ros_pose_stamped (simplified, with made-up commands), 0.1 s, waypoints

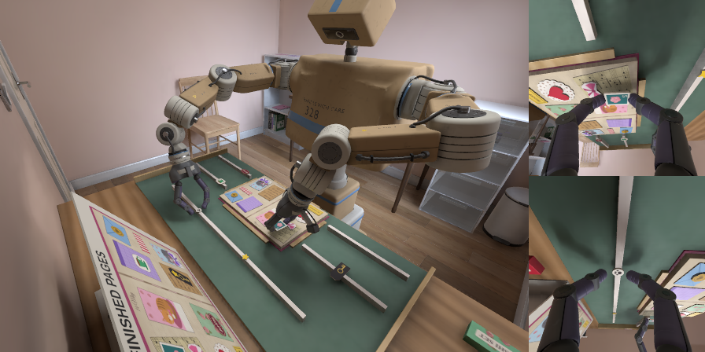R 548 -131 42, 0 42 -91, -100 1 0, 28, tips 0 -23 146, 0 22 147. L 419 104 57, -5 -42 -91, 99 -12 0, 32, tips 0 24 146, 0 -24 146. Base. Camera 798 448 524, -58 -63 -52, -74 67 2
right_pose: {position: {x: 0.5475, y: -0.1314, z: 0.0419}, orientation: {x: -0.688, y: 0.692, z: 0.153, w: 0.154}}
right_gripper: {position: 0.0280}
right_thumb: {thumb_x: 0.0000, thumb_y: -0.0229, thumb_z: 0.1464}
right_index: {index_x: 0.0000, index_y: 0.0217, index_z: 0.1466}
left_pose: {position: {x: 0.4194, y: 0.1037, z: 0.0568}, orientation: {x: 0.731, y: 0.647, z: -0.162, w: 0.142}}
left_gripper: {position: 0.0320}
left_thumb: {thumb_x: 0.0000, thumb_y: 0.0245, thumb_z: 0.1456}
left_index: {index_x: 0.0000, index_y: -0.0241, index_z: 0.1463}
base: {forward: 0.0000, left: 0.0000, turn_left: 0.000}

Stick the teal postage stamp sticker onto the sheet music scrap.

right_pose: {position: {x: 0.5484, y: -0.1312, z: 0.0364}, orientation: {x: -0.688, y: 0.693, z: 0.151, w: 0.154}}
right_gripper: {position: 0.0282}
right_thumb: {thumb_x: 0.0000, thumb_y: -0.0236, thumb_z: 0.1466}
right_index: {index_x: 0.0000, index_y: 0.0218, index_z: 0.1468}
left_pose: {position: {x: 0.4198, y: 0.1036, z: 0.0494}, orientation: {x: 0.730, y: 0.648, z: -0.161, w: 0.145}}
left_gripper: {position: 0.0171}
left_thumb: {thumb_x: 0.0000, thumb_y: 0.0224, thumb_z: 0.1450}
left_index: {index_x: 0.0000, index_y: -0.0213, index_z: 0.1455}
base: {forward: 0.0006, left: 0.0004, turn_left: -0.001}
